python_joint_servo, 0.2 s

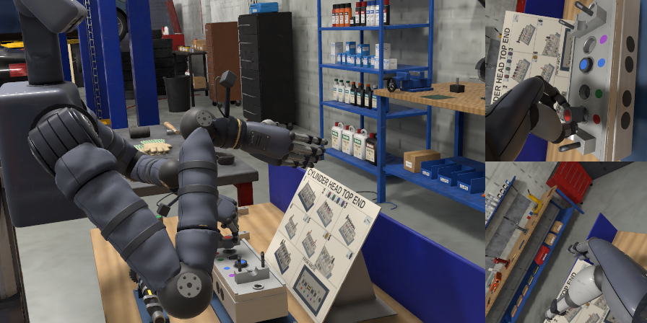R joints 29 30 -17 143 7 -93 131, 530 -194 1218, 81 57 -16, 52 -81 -27, 96, tips 15 -12 123, 21 106 124, 4 106 125, -13 107 122, -28 104 102. L joints 43 35 -76 127 11 -82 28, 441 71 914, 31 31 -90, -69 72 0, 14, tips 15 -26 124, 15 -64 126, 7 -45 63, -10 -43 56, -22 -42 50. Torso joints 759. Base. Camera 53 -1274 1452, 30 92 -23, 95 -32 -5
right.servo_j([0.513, 0.529, -0.292, 2.488, 0.124, -1.617, 2.295])
right.gripper.move(0.096)
right.move_thumb(0.015, -0.012, 0.123)
right.move_index(0.021, 0.106, 0.124)
right.move_middle(0.004, 0.106, 0.125)
right.move_ring(-0.013, 0.107, 0.122)
right.move_little(-0.028, 0.104, 0.102)
left.servo_j([0.750, 0.615, -1.318, 2.214, 0.186, -1.425, 0.482])
left.gripper.move(0.014)
left.move_thumb(0.015, -0.026, 0.124)
left.move_index(0.015, -0.064, 0.126)
left.move_middle(0.007, -0.045, 0.063)
left.move_ring(-0.010, -0.043, 0.056)
left.move_little(-0.022, -0.042, 0.050)
torso.move(0.759)
base.move(0.000, 0.000, 0.000)

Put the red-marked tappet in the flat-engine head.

left.servo_j([0.749, 0.612, -1.319, 2.203, 0.185, -1.417, 0.480])
left.gripper.move(0.000)
left.move_thumb(0.017, -0.043, 0.119)
left.move_index(0.018, -0.047, 0.120)
left.move_middle(0.007, -0.045, 0.062)
left.move_little(-0.021, -0.042, 0.051)
